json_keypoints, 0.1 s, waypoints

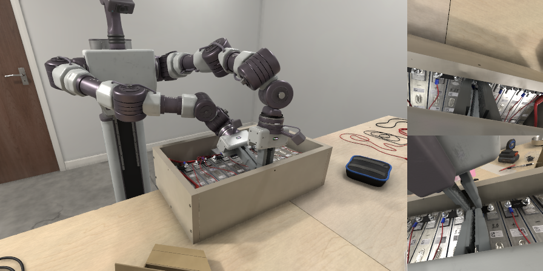R 670 235 108, 90 5 -44, 6 -100 0, 4. L 687 236 103, 6 -12 -99, 2 -99 12, 14. Camera 1075 -174 443, -81 46 -38, 49 87 -1
{"right": {"points": [562.8, 228.3, 160.6, 669.7, 246.6, 107.9, 671.2, 222.5, 108.0]}, "left": {"points": [679.7, 251.0, 222.2, 687.4, 219.6, 105.4, 686.7, 253.3, 101.2]}}

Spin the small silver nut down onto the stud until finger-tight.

{"right": {"points": [563.0, 227.4, 159.9, 670.1, 243.2, 107.2, 671.3, 223.2, 107.3]}, "left": {"points": [676.7, 249.4, 223.4, 684.7, 218.3, 106.6, 684.0, 251.9, 102.5]}}
